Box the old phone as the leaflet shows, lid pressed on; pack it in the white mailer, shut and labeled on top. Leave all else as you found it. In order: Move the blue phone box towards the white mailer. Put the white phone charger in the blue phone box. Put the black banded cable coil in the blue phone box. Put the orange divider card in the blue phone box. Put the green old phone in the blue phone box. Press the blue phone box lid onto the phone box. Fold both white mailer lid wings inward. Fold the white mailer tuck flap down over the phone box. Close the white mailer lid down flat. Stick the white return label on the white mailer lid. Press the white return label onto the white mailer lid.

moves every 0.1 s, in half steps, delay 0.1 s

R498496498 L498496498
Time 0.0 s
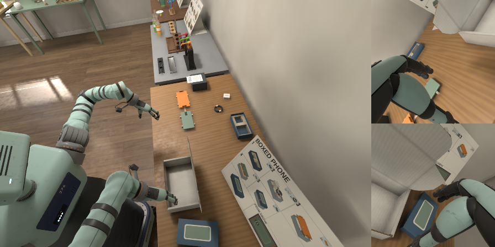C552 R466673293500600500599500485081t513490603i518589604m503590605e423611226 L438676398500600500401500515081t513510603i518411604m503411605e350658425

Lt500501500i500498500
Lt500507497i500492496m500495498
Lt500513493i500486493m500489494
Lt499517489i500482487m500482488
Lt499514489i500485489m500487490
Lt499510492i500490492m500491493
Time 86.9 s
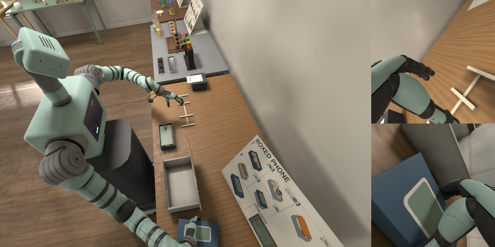C552 R495723270531595497509500600081t513482599i517593601m503590605e423689286 L469696437521598498403521509078t512506605i518416606m504415605e382666489

Rt500507502i500494502m500495501
Ri500494503m500493502
hold
R498498500
Rt499503501i500493503m500494501
R498494500
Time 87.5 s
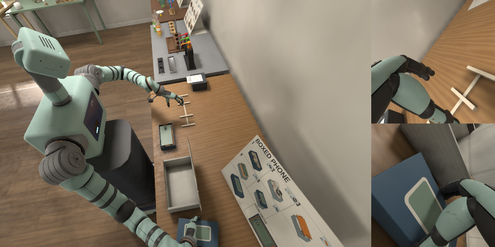C552 R495723270531595498509500600081t513486601i517593602m503589605e423689286 L469696437521598498403521509078t512506605i518416606m504415605e382666489

R498468500
R494440498
R472424493500492500500e475490448
R446418487500482500500e446482413
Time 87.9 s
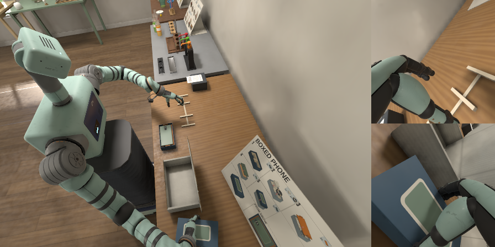C552 R493712269531595497507500600081t513485601i518592603m503589606e420688280 L470696437521598498403521509078t512506605i518416606m504415605e382666489

R422428485500474500500e424470391
R408440490502468500500
R406446506504462502500
R412452526502458502500e433454427
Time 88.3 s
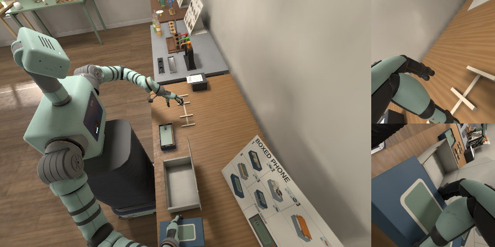C552 R475698268531595504484501599081t513485601i518592603m503589606e403681260 L469696437521598498403521509078t512506605i518416606m504415605e382666489

R429464557502458502500
R448478585502460502500
R466488601502462500500
R476494606502466500500e522510514
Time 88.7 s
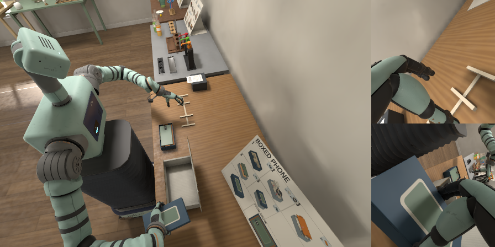C552 R463693288528595513453501588081t513485601i518592603m503589606e398677254 L469696437521598498403521509078t512506605i518416606m504415605e382666489

R480496608502468502500e532516523
R482496606502468500500e540514525
R482496606502468500500e547514529
R480498608502468500500e553516535
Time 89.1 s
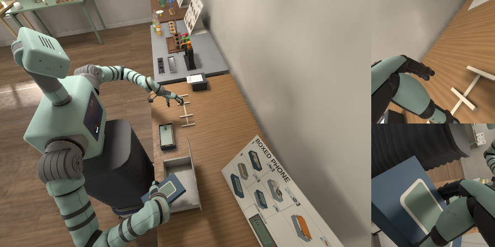C552 R459694311523595519434501575081t513485601i518592603m503589606e406680259 L469696437521598498403521509078t512506605i518416606m504415605e382666489

R480496608502466500500e557516543
R482496608502466500500
R482496608502468500500
R482496608502468500500t498503501m501494501e561512567
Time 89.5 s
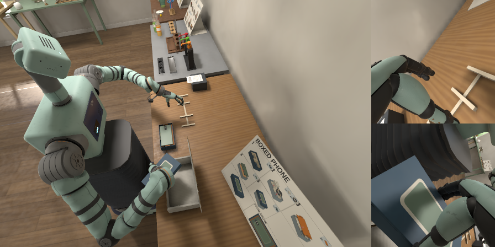C552 R456694332518595524419500559081t513485601i518592603m503589606e419682269 L469696437521598498403521509078t512506605i518416606m504415605e382666489

R482496606502468500500e559512577
R482496608502468500500e558508583
R482496608502468500500e556504589
R482496608502468498500e550500593
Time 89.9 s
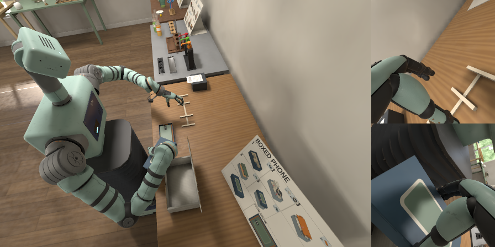C552 R452694359510595528406500534081t512484600i518592603m504589606e432684286 L469696437521598498403521509078t512506605i518416606m504415605e382666489

R482496608502468498500
R482496608502468500500e546482593
R482496608502468500500
R486500604502468500500e534472599
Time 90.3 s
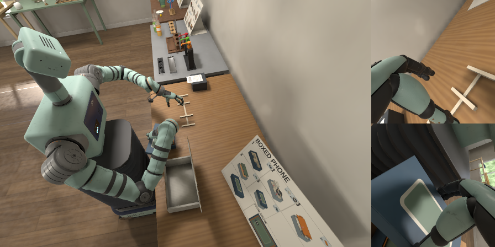C552 R448694380504595530401500514081t512484600i518592603m504589606e443680307 L469696437521598498403521509078t512506605i518416606m504415605e382666489

R504518594502464500500e534462587
R523536578502464498500t500504501i499495501e533452577
R533540545502472498500e525460552
R530534517504482498500e515474528
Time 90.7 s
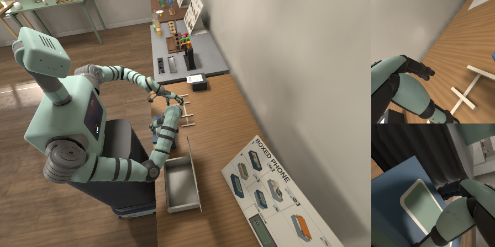C552 R452701396496595529401499489081t512485601i517591603m504589606e449672323 L469696438521598498403521509078t512506605i518416606m504415605e382666489

R518518504504490498500e508488512
hold
R500498498
hold
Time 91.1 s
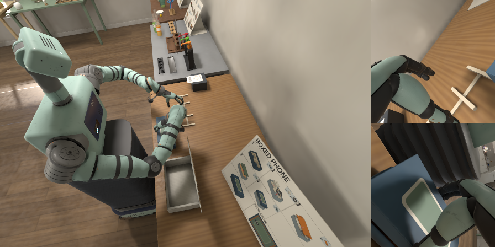C552 R455703397495595531401500484081t513485600i517591602m504589606e451670325 L469696437521598498403521509078t512506605i518416606m504415605e382667489

R498500498
R498512496496500500500
R496524496492498500500
R496528496492498502500
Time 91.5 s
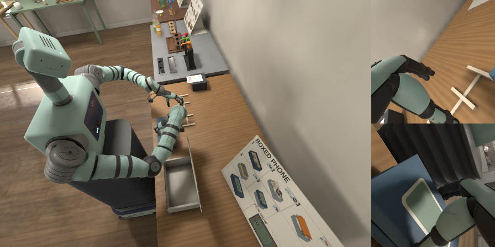C552 R454707396495596528401499484081t513485600i517591602m504589606e450670326 L469696438521598498403521509078t512506605i518416606m504415605e382667489

R496526496492498502500
R498524496
R498520496
R498520496
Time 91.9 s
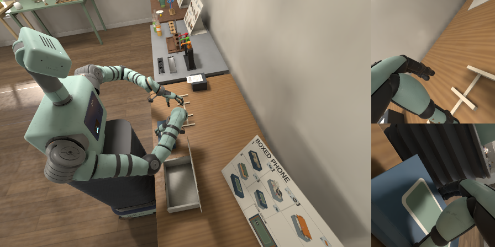C552 R454713396493597524402497483081t513485600i517591602m504589606e448672327 L469696438521598498403521509078t512506605i518416606m504415605e382667489

R498520498
R498520498
R498518498
R498510498
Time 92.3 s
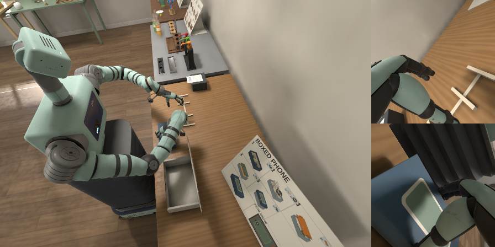C552 R454718396493597524402497483081t513484600i517591602m504589606e446674328 L469696438521598498403521509078t512506605i518416606m504415605e382667489

hold
hold
Rt499506501i500494502m500493500
R498502498500500498500t499510503i500491503m500491501
R498508498500500496500i500490503
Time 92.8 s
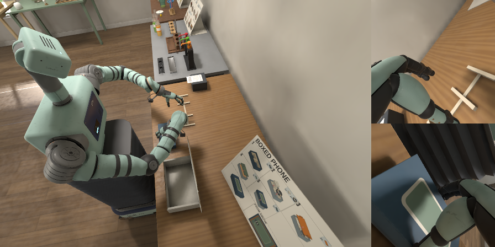C552 R454719396494597524401498483081t513485600i517591602m504589605e446674328 L469696438521598498403521509078t512506605i518416606m504415605e382667489

R498512498502500494500
R498514498502502494500
R498512498500502494500
R498512498500502494500t500515504i501490503m500494501
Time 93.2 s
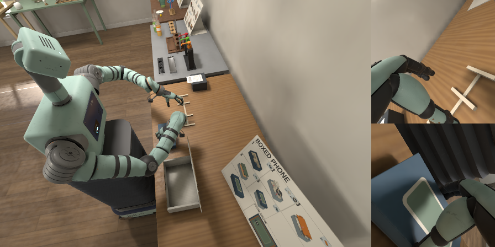C552 R454719396497597525401501484081t512484601i517592602m503589605e445675328 L469696437521598498403521509078t512506605i518416606m504415605e382666489

hold
R498512498500500496500
hold
R498512498
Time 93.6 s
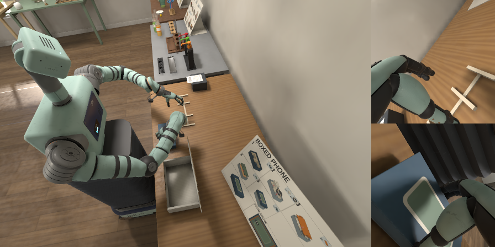C552 R454720396499597525401503484081t512485601i517593601m503590605e445675328 L469696437521598498403521509078t512506605i518416606m504415605e382667489

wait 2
R498482498
R496452496500504498500
R496432482502520498500
R493432464502538500500
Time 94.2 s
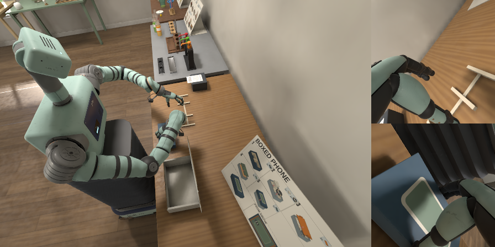C552 R454714395501597525401504487081t513486601i518593602m504591605e448674323 L470696438521598498403521509078t512506605i518416606m504415605e382667489

R493444454502548500500
R493458452500552502500e487518428
R493468452500552502500
R495470454500554502500
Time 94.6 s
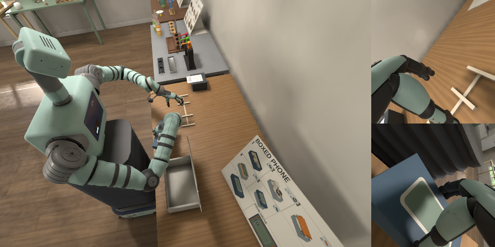C552 R453703385511597523404504528081t514486602i518593602m504591605e446677306 L469696437521598498403521509078t512506605i518416606m504415605e382666489

R495472454500554500500
R495472454502552500500
R493472454502552502500t498513503m500491501e469516443
R495474454500552502500
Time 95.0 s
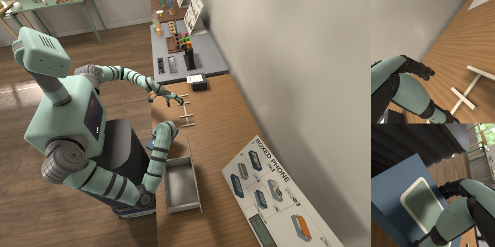C552 R453698376518597518420504561081t514486602i518593602m504591605e440680292 L469696438521598498403521509078t512506605i518416606m504415605e382666489

R497476456500552500500
R501476456500552500500
R503480456500552500500e465506459
R503484458500552500500
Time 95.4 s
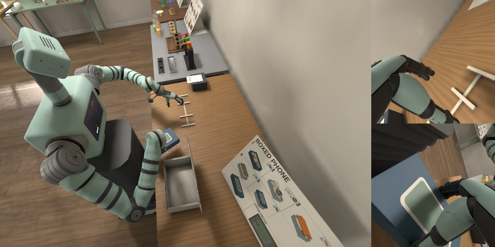C552 R453693365524597508455503589081t513486601i518593602m504591605e433682281 L469696437521598498403521509078t512506605i518416606m504415605e382666489

R505484458500552500500
R509486458500552500500
R511488460500552500500e470506475
R513490460500552500500e470508481
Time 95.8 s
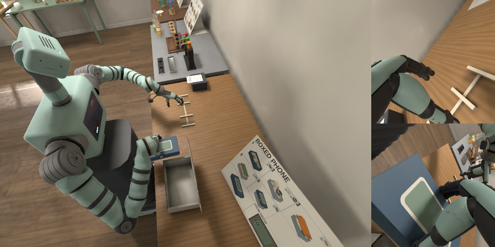C552 R455691357525597500489503599081t513486601i518593602m504591605e426682274 L469696437521598498403521509078t512506605i518416606m504415605e382666489

R515494460500552500500e474506482
R517496460500554500500e476506486
R521496462500554498500
R523498462500552498500
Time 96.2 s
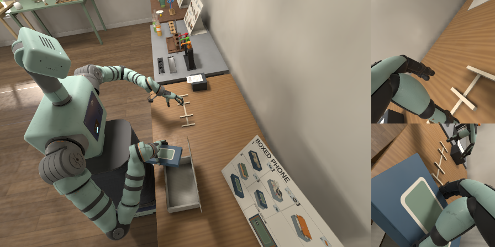C552 R459690347523597490530503595081t513486601i518593602m504591605e420683271 L469696437521598498403521509078t512506605i518416606m504415605e382666489

R523502462500552500500
R525504462500552500500
R529506463498552500500e486518514
R531508463498554500500
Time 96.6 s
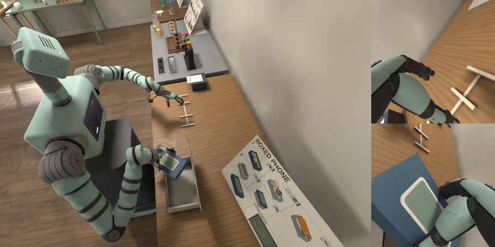C552 R464692339517597482565503576081t513486601i518593602m504591605e416686272 L469696437521598498403521509078t512506605i518416606m504415605e382666489

R531508463500554498500
R531508461500552498500
R531508461498552500500
R529508463498550500500
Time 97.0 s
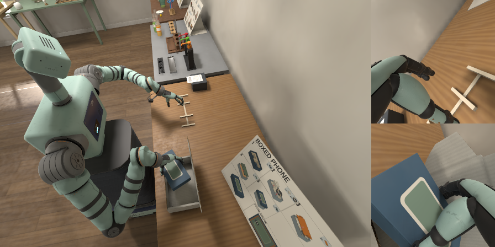C552 R471695330509597477590503544081t513486601i518593602m504591605e414689276 L469696437521598498403521509078t512506605i518416606m504415605e382666489

R523506472500542500500
R518502480500530500500
R510498488498516498500
hold
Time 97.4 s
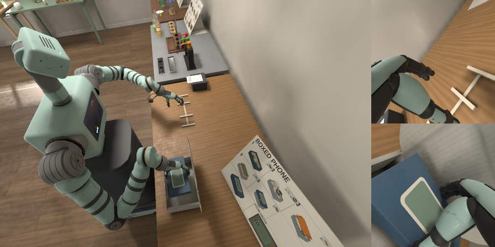C552 R476696324501597476598503517081t513486602i518593602m504591605e414692281 L469696437521598498403521509078t512506605i518416606m504415605e382666489

hold
R498496500500500500500
R498498500t499512503i499489504
R498508498
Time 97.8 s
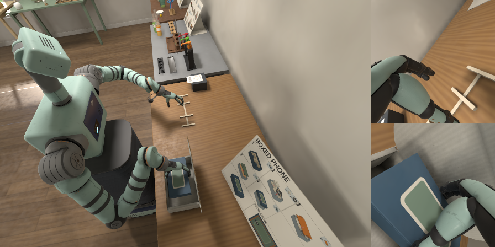C552 R476697324502597475599503516081t513486601i518593602m504591605e414692281 L469696437521598498403521509078t512506605i518416606m504415605e382666489

R498516494502500500500
R498520494504500500500
R498520494504500500500
R498526496
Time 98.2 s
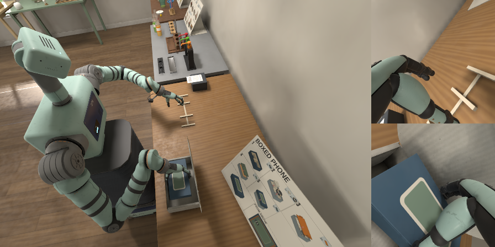C552 R476702323501597477599502516081t513485601i517593602m504591606e411690277 L469696437521598498403521509078t512506605i518416606m504415605e382666489

R498534498
R498538500
R498538500
R498536500
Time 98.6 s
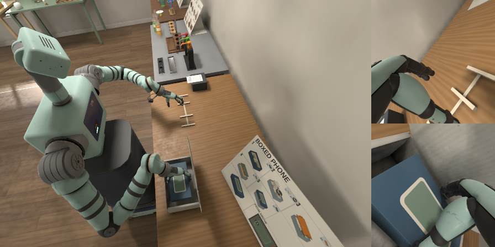C552 R477711323501597477599503516081t513485601i517593602m504591606e409690274 L469696437521598498403521509078t512506605i518416606m504415605e382666489

R498534500
R498528498e498494488
R498518498
R498506500
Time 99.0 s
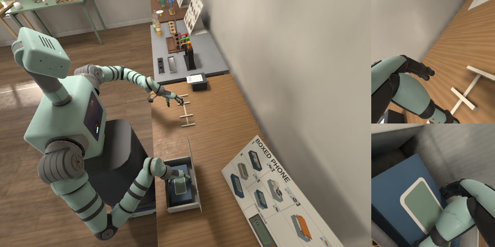C552 R477718323501597477599502516081t513485601i517593602m504591606e407689272 L469696437521598498403521509078t512506605i518416606m504415605e382666489

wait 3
Rt500506502i500494502m500496501
Rt501500500i500500501m501500500
Rt500499499i500501499m500501499
R498496500t500499499i500501499m500502499
R498494500t500498498i500500499m500502498
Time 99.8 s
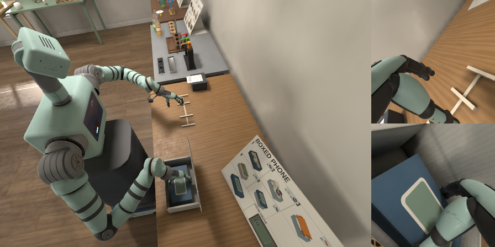C552 R476718323501597477599503516081t513484600i517596601m504593605e407689272 L469696437521598498403521509078t512506605i518416606m504415605e382666489

Rt500497498i500502498m500503498
R498494498t500496498i500504498m500503498
R498490498t500498499i500501499m500505497
R498474498m500503498
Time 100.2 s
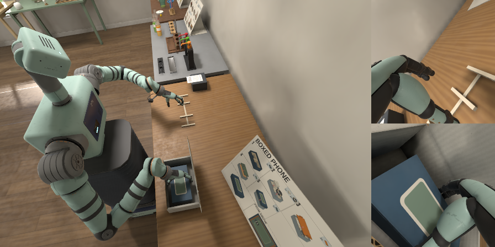C552 R476716323501597477599502516081t513480598i517598599m504597602e407689272 L469696437521598498403521509078t512506605i518416606m504415605e382666489

R498456500t500501501i500499501
R498440500
R498432498
R498430500e524506526
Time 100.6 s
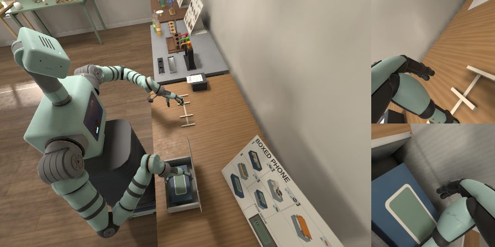C552 R476705323501597478599502516081t513481599i517598599m504598601e410690275 L469696437521598498403521509078t512506605i518416606m504415605e382666489

R498434500i501499500
R500446500
R498462498
R498478498
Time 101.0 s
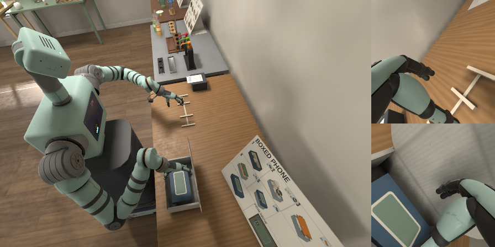C552 R476694323501597478599502516081t513481599i518597600m504598601e414692281 L469696437521598498403521509078t512506605i518416606m504415605e382666489

hold
hold
hold
hold
R494490500500484500500t500504501i500498501m500496502
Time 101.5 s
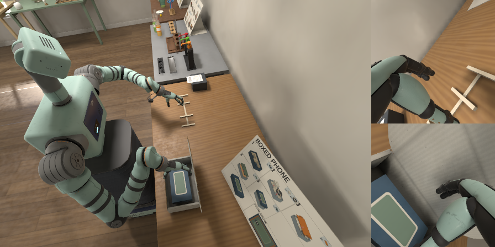C552 R476693323501597477599502516081t513481599i518597600m504598601e414692282 L469696437521598498403521509078t512506605i518416606m504415605e382666489

R488484498500464500500t500509504i500493504m500490504
R484478498500452500500t500512505i500489506m500487504
R482474496500444500500t500509504i500490505m500488503
R480474496500440502500t500510502i500488503m500490501
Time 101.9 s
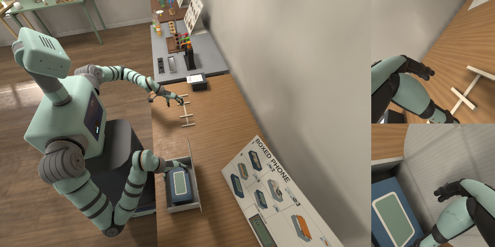C552 R474689323509597478588503548081t513491604i518588604m504586605e414686271 L469696437521598498403521509078t512506605i518416606m504415605e382666489

R480474498500438502500t500509501i500490501m500488500
R482474498500438500500i500489500m500489500e495474464
R482474498500440500500t500505500i500491499m500488500e497478472
R482474498500444502500t500508500i500490500m500488500e504478476
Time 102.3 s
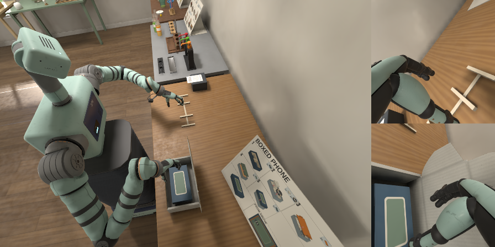C552 R470683323518597485552504585059t513501605i518573605m504571605e413680262 L469696437521598498403521509078t512506605i518416606m504415605e382666489

R484476498500448502500t500511500i500489500m500488500e508478480
R488482498500460500500t500511500i500488500m500495500e508484486
R492488498500472500500t500510500i500495500m500495500e508490492
R494492498500486500500t500506500i500498500m500499500
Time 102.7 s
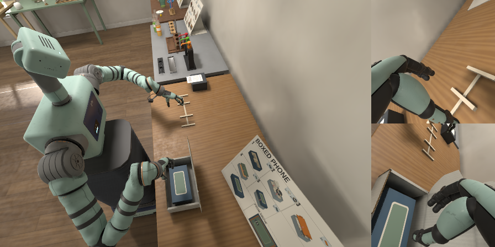C552 R468680323521597490527504596037t513513605i518563606m504562605e415677259 L469696437521598498403521509078t512506605i518416606m504415605e382666489

Ri500497499m500496499
R498498500t500501500i500497500m500498500
Rt500501500i500499500m500499500
Rt500508499i500496500m500498500 B500499500
Rt500501500i500499500m499500500 B497492500
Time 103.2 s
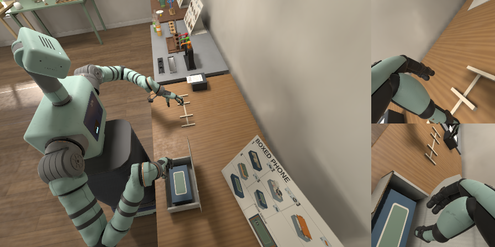C552 R468680323521597490527504596033t513515605i518561605m504560605e415676259 L469696437521598498403521509078t512506605i518416606m504415605e382666489

Rt500508499i500495499m500498499 B492480499
Rt499500500i500501500m500501500 B487466498
Rt499500500 B484455498
Rt500498500 B481448498
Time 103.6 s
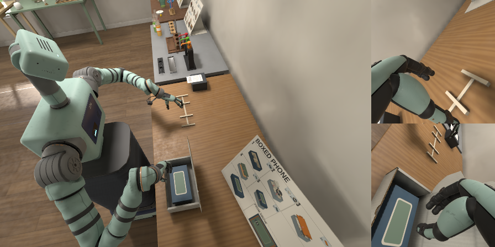C552 R465680313521597489527505596026t513520604i518558605m504559605e411676244 L467697427521598497403521510078t512506605i518416606m504415605e380667475

B480447498
B482450498
B485458499
R500496510 B488469499
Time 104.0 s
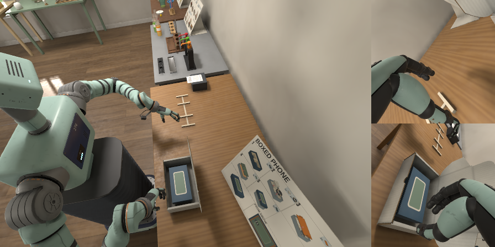C552 R460680286521597491528503596029t513519604i518559605m504560605e407676222 L463696401521598499403521510078t512506605i518416606m504415605e376666452

B494483499
hold
hold
hold
